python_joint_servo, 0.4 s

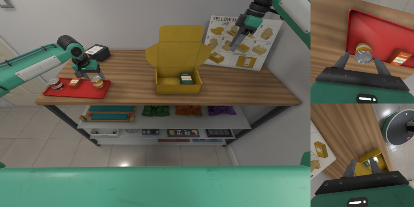R joints 97 48 -73 75 96 -109 -41, 668 -373 1101, 0 14 -99, -94 34 5, 44. L joints 84 57 -81 98 77 -84 42, 653 348 928, 25 1 -97, -1 100 1, 81. Torso joints 570. Base. Head 0 52. Camera 131 0 1353, 61 0 -79, -1 -100 0
right.servo_j([1.687, 0.845, -1.267, 1.302, 1.672, -1.897, -0.715])
right.gripper.move(0.044)
left.servo_j([1.457, 0.989, -1.410, 1.712, 1.347, -1.459, 0.728])
left.gripper.move(0.081)
torso.move(0.570)
base.move(0.000, 0.000, 0.000)
head.move(-0.006, 0.908)

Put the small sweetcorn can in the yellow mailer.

left.servo_j([1.417, 0.990, -1.419, 1.711, 1.317, -1.419, 0.733])
head.move(-0.007, 0.907)
